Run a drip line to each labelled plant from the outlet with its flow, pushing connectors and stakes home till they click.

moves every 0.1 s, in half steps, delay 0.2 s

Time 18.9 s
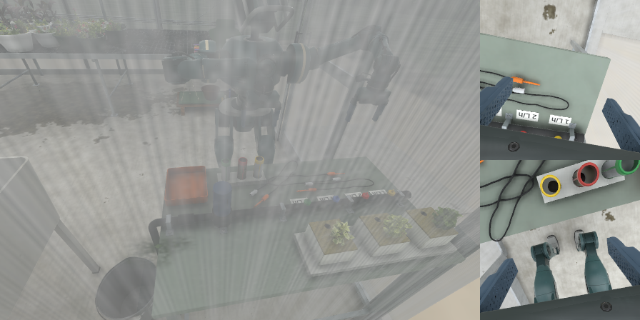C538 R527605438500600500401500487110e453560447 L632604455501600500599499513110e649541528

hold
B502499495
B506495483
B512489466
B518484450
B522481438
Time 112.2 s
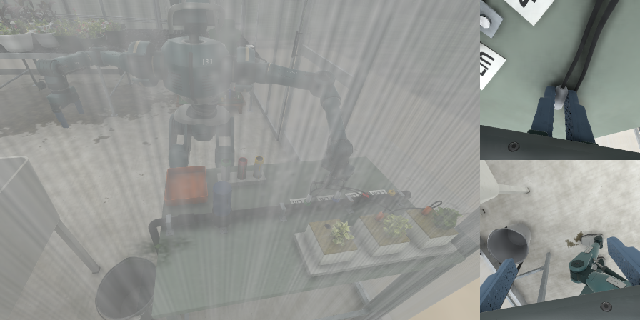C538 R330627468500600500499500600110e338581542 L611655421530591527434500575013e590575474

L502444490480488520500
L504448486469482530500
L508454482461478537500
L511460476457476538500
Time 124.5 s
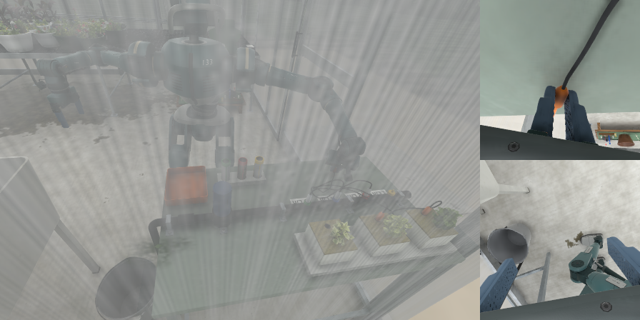C538 R330627468500600500499500600110e338581542 L612648431514588545404500530013e590581477

L476386461457462507500
L470394449454460505500
L467402441453458501500
L464414433453458497500
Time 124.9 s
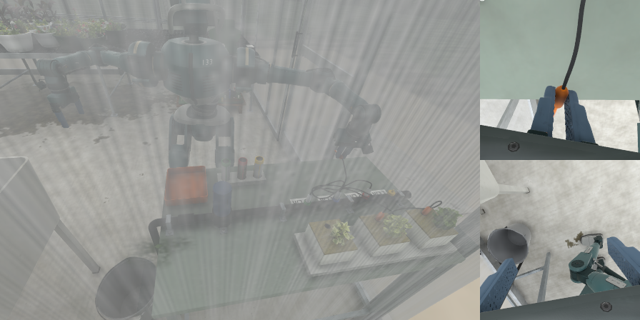C538 R330627468500600500499500600110e338581542 L608625425502598520400501505013e593576486

L460422427454458495500
L458434422454458490500
L456442417456458487500
L455454414457458483500
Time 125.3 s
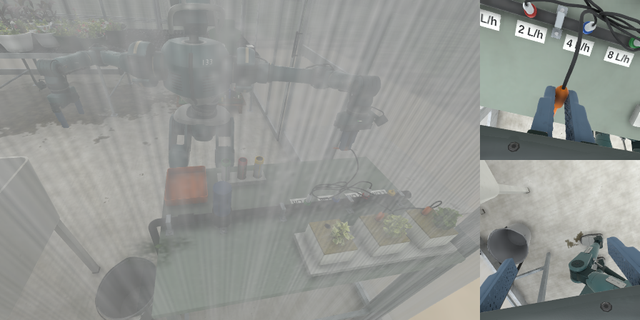C538 R330627468500600500499500600110e338581542 L601609413503600491402501478013e593573490

L454462411456458480500
L453472409458458477500e487496450
L452482406461458474500e481496430
L450492401463458470500e468494406
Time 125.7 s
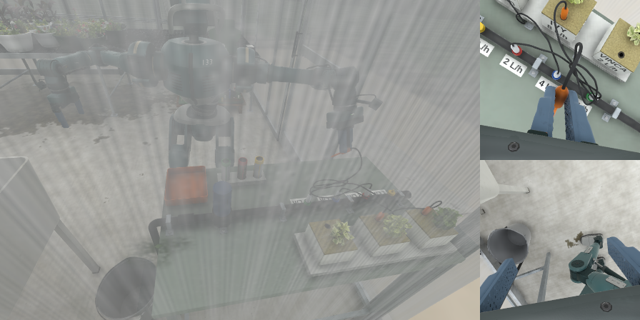C538 R330627468500600500499500600110e338581542 L591598393525589461415501447013e593573485

L451506399466458467500e456506393
L453520400469460466500e438512380
L456540403475462469500
L468560415480470471500
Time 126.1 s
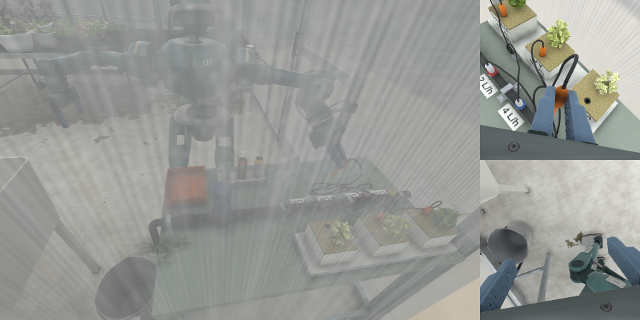C538 R330627468500600500499500600110e338581542 L583597374552571453432501426013e586573466

L483574431488480479500
L498572455493490490500
L508560477
L510534493
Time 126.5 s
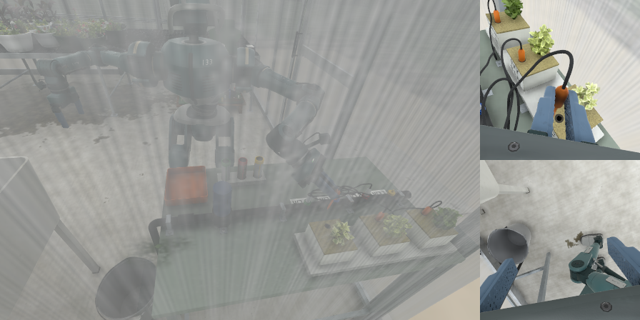C538 R330627468500600500499500600110e338581542 L575609355575551457450500413013e571578445

hold
L502502501
hold
hold
hold
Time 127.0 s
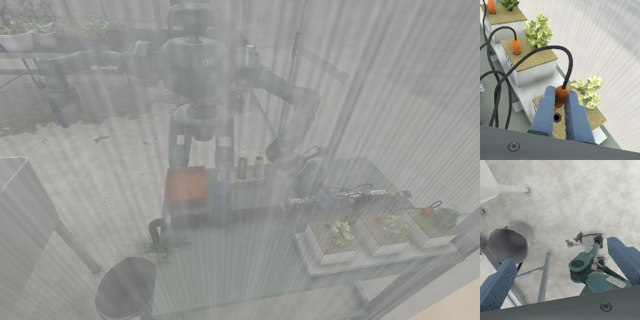C538 R330627468500600500499500600110e338581542 L576615353575550457451499413013e569582443

L500504491499500497500
L500506480
L499508482499500497500
L500506489
L500510496
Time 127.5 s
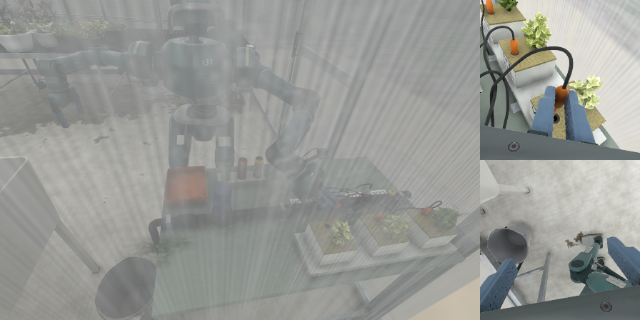C538 R330627468500600500499500600110e338581542 L576616351576549457451500413013e567582442

L499514497
L500518500e497500497
L500518500e497498497
L500510500e500496500
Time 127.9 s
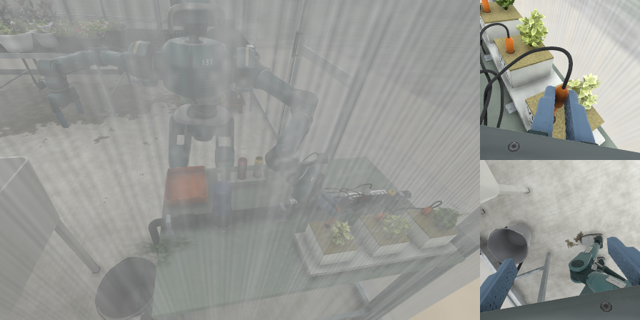C538 R330627468500600500499500600110e338581542 L576618349576549457451500413013e566583441

hold
hold
hold
hold
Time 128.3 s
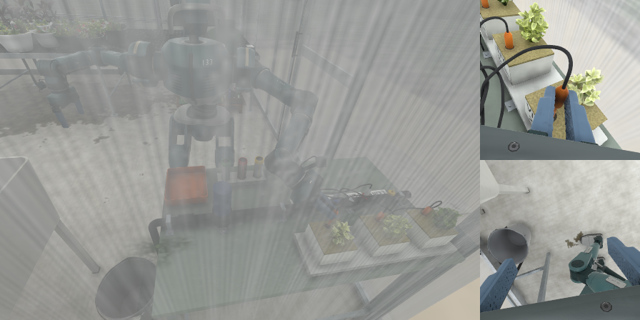C538 R330627468500600500499500600110e338581542 L576621349576549457451500413013e566583440

L500514500
L500526500
L500534500
L500532500e496504498
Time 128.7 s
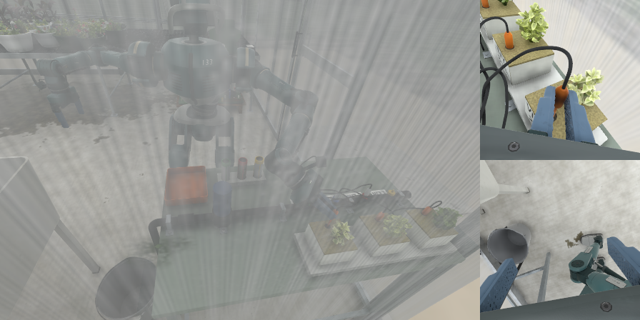C538 R330627468500600500499500600110e338581542 L576621349576549457451500413013e566583440

L498540499e494500495
L498542499e491504491
L499550497
L501558498
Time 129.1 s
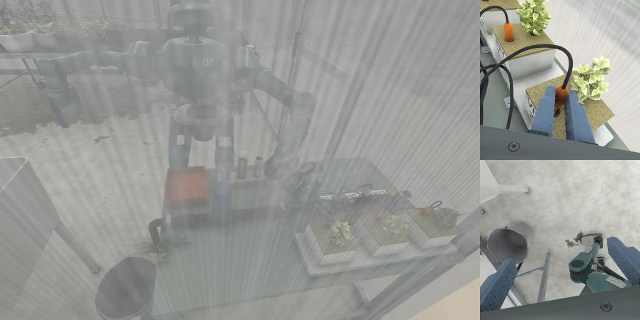C538 R329627468500600500499500600110e338581542 L576626350577547457451500413013e565584440

L501550498
L501542498
L501534498
hold
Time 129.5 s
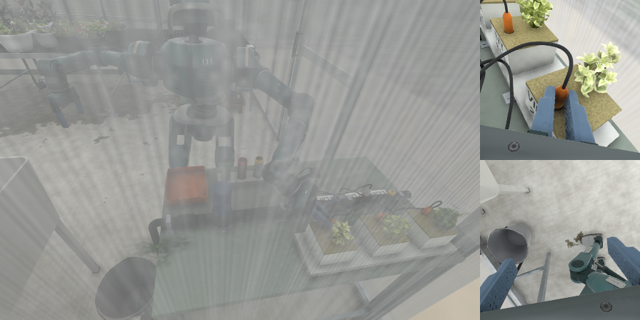C538 R329627468500600500499500600110e338581542 L576631350577547457451499413013e563586439

hold
L499520497
L499510497
L499504497
L499498497
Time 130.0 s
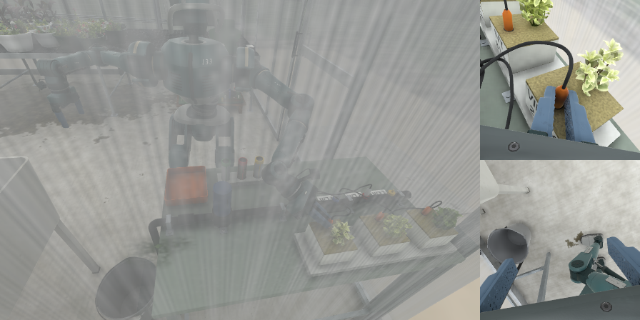C538 R329627468500600500499500600110e338581542 L576632350577547457451499413013e563586439

L499496497
hold
hold
L498498499499500502523
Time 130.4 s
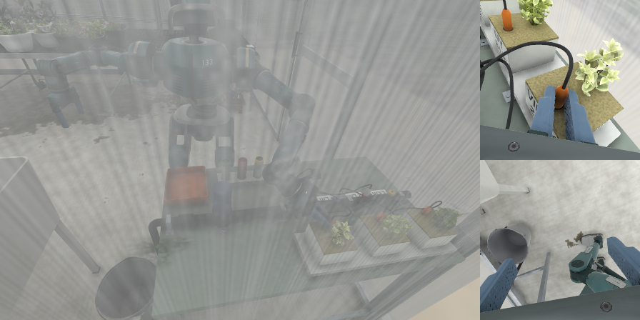C538 R330627468500600500499500600110e338581542 L577632350576548457451500413013e564585439

L498500499
hold
hold
hold
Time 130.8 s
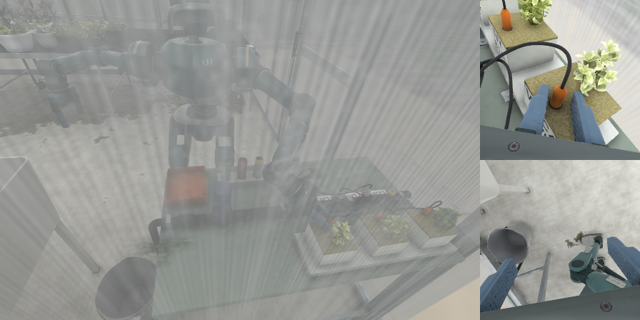C538 R330627468500600500499500600110e338581542 L576631349576549457451499413032e564585439

hold
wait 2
L484486510
L466470522500502500500
L449450536500508500500
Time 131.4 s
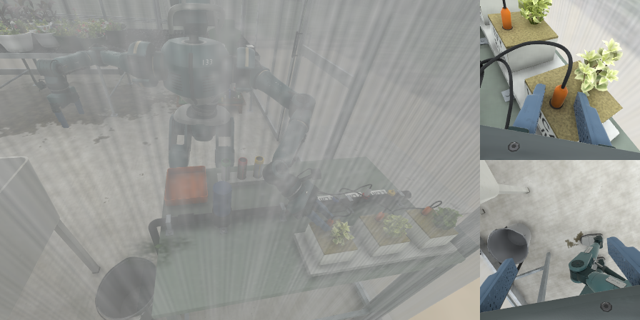C538 R330627468500600500499500600110e338581542 L576631350576549457451500413036e564585439

L443440549501518498500
L442430560500528500500
L445428569500536500500
L450428576500542500500
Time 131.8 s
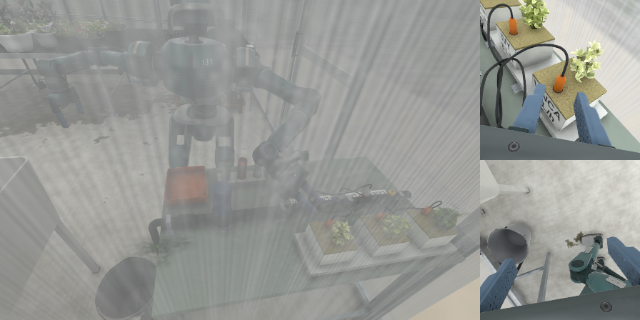C538 R330627468500600500499500600110e338581542 L567623357573549452446500416036e569581443

L456432583500544500500
L459440587500540500500
L456450588500534500500e542478576
L459468576501522498500
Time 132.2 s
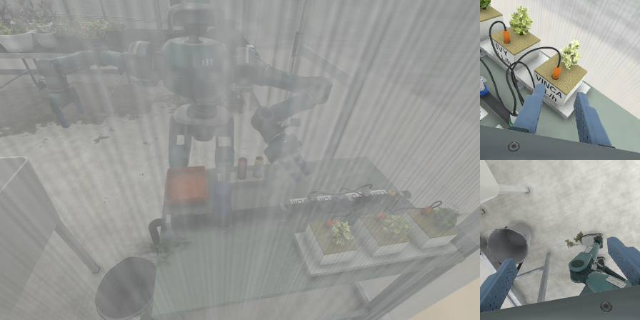C538 R330627468500600500499500600110e338581542 L556608372557549434424499435036e582575457

L466484561503512499500
L480494535
hold
hold
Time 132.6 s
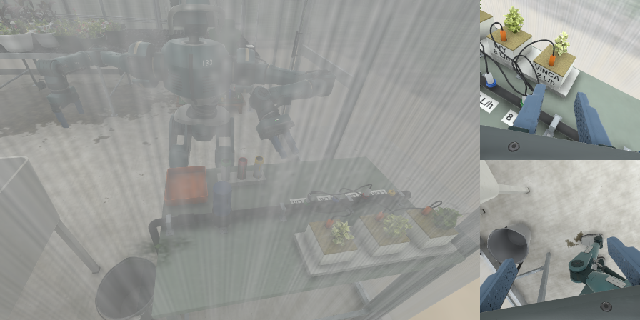C538 R330627468500600500499500600110e338581542 L548601388545549425414500449036e587573468

hold
hold
hold
hold
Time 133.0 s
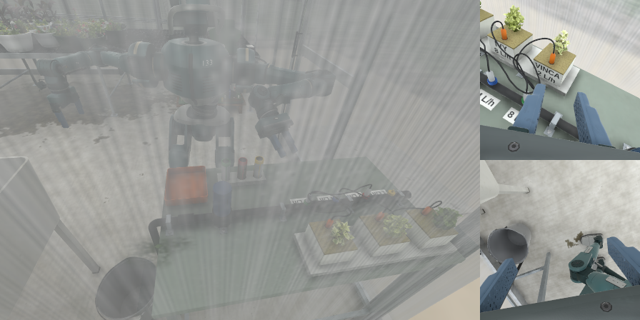C538 R330627468500600500499500600110e338581542 L547601390544549425414500449036e588572469

hold
hold
hold
hold
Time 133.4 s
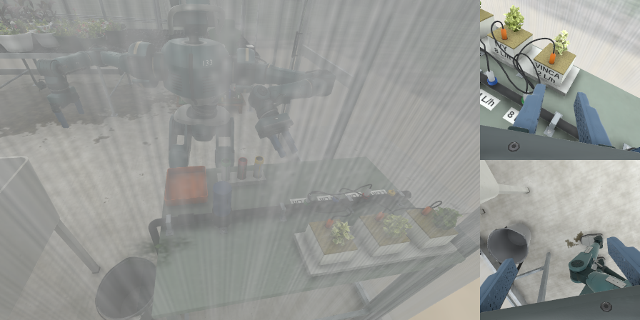C538 R330627468500600500499500600110e338581542 L547601390544549425414500449036e588572469

hold
hold
hold
hold
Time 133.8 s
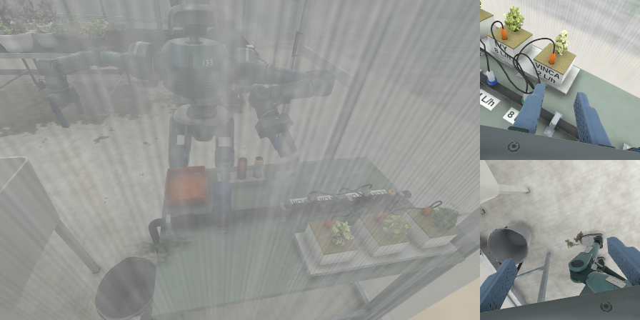C538 R330627468500600500499500600110e338581542 L547601390544549425414500449036e588572469

done
